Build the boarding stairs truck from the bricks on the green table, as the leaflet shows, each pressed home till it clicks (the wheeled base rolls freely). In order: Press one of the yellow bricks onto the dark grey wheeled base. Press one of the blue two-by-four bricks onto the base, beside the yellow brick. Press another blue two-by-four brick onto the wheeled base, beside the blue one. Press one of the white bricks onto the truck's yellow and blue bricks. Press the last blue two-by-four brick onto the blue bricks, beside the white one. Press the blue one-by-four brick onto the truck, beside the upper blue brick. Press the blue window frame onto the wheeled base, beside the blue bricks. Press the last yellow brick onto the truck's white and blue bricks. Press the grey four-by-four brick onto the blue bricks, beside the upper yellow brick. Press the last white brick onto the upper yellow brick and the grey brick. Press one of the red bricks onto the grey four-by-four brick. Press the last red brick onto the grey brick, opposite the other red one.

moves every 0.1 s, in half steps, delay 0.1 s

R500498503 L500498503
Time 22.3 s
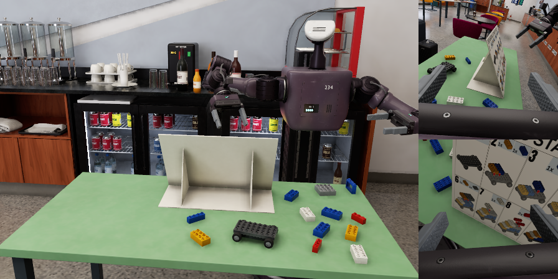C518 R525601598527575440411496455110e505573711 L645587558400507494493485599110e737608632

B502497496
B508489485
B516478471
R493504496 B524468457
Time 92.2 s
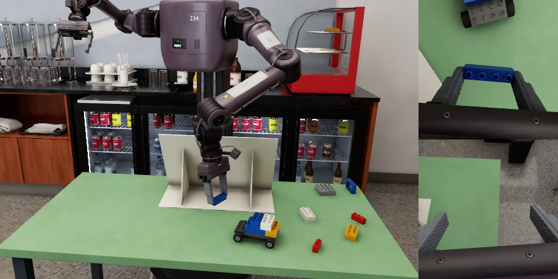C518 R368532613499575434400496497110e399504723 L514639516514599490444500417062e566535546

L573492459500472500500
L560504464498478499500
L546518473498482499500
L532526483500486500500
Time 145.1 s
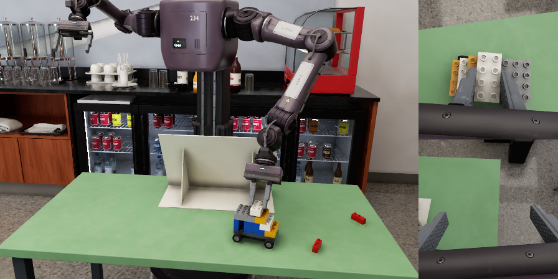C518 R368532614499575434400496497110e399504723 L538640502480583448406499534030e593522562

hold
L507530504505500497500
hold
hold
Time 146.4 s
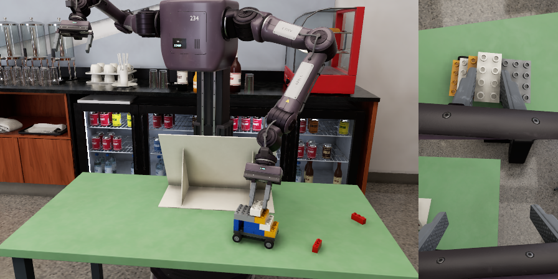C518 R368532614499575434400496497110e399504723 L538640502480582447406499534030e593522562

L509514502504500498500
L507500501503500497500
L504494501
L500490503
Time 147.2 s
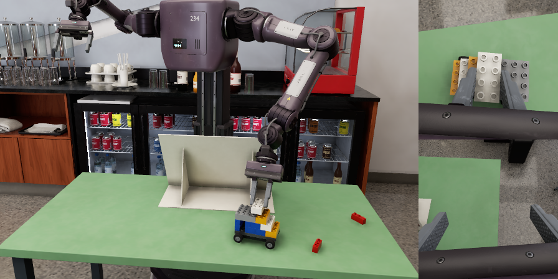C518 R368532613499575434400496498110e399504723 L539638502481583448406499534030e595521563

hold
hold
L499502502
L497504503
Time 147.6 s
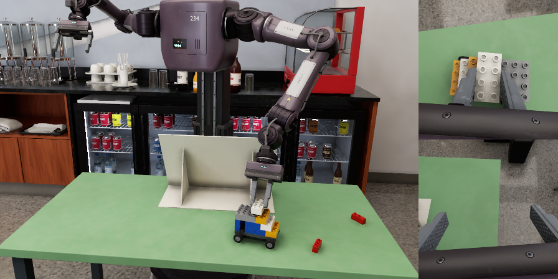C518 R368532612499575434400496497110e399504723 L539638502481583448406499534030e595521563

L500506503
L502506501
L500504500
L499504502
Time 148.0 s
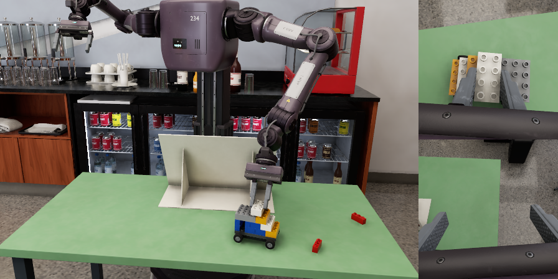C518 R368532613499575434400496497110e399504723 L539640502481583448406499534030e594522562

L500508503
L500510503501500498500
L503516503
L503520503504500498500
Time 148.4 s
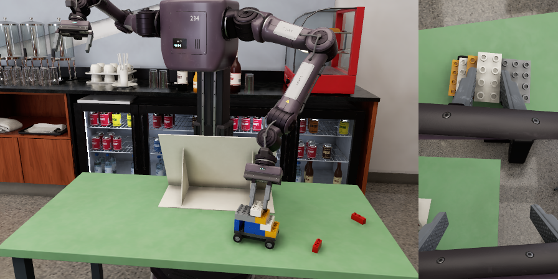C518 R368532613499575434400496497110e399504723 L538640502481583447406500533030e593522562

L505524504
L505528504
L506524505504500498500
L506524505507500498500
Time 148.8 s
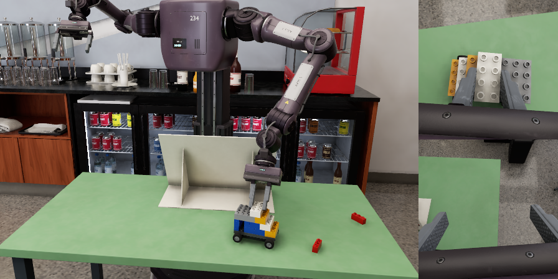C518 R368532613499575434400496497110e399504723 L538641502481582447406500533030e593523562

hold
hold
hold
L506512502504500498500
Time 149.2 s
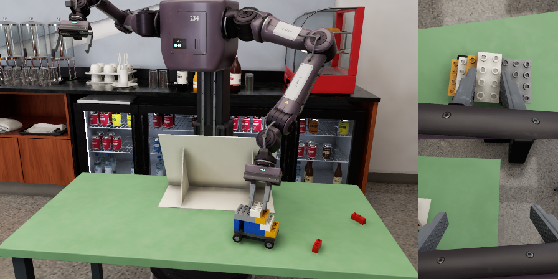C518 R368532613499575434400496498110e399504723 L538641502481583447406500533030e593523562

L506502499503500500516
L504500501
L502498501
hold
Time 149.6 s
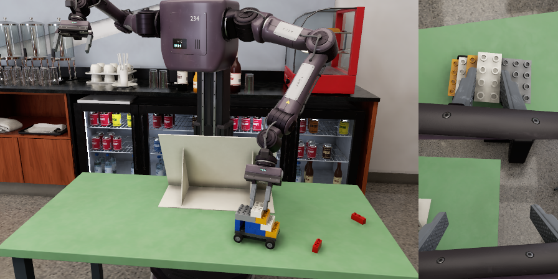C518 R368532612499575434400496497110e399504723 L539641501481583448406499533040e594523562

L500498503500500500500
hold
L502498501
L502486501
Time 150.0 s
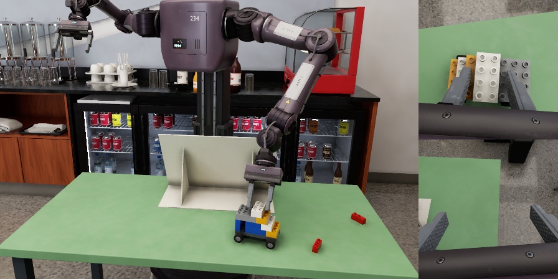C518 R368532613499575434400496497110e399504723 L539640502481583448406500533046e594522562

L504468501500500500489
L516454503499502502500
L533450501499504502500
L562466500500508500500
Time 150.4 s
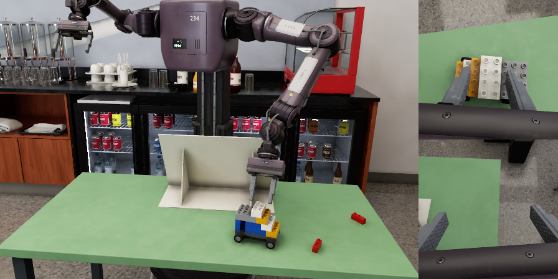C518 R368532613499575434400496497110e399504723 L542632502480583448406499535035e598516567

L589488498498510499500
L605510498497510500500
L608524495499510502500
L604536493499512502500
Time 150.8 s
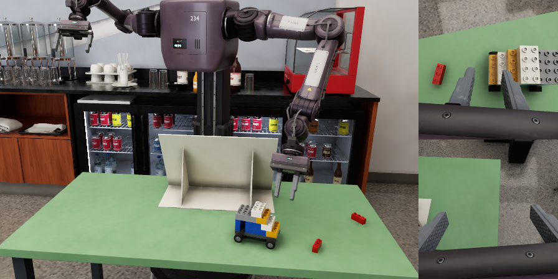C518 R368532613499575434400496497110e399504723 L564633501476582449409500542035e603512572

L599542490497512500500
L584546489497510500500
L567550485497508500500
L547548484497506500500
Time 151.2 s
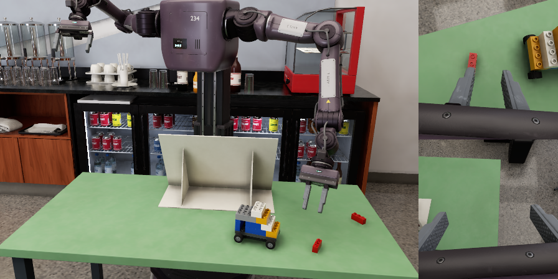C518 R368532612499575434400496497110e399504723 L582643498471581449413500549035e599519569

L530542483500506500500
L513534485e471540479
L502524488
L498510493
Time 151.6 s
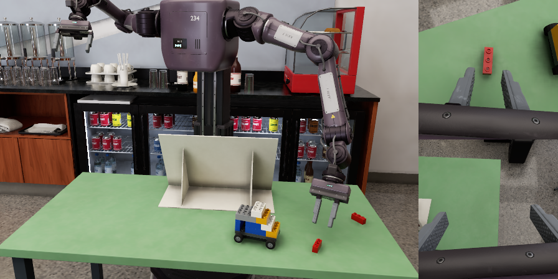C518 R368532612499575434400496497110e399504723 L586651494470581450414499552035e594528565

hold
L499498502
hold
hold
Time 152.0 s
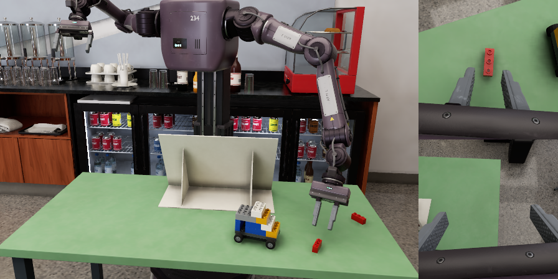C518 R368532613499575434400496497110e399504723 L586652494470581450414500551035e593528564

hold
L494510495
L489522488497500500500
L487530484
L487532481
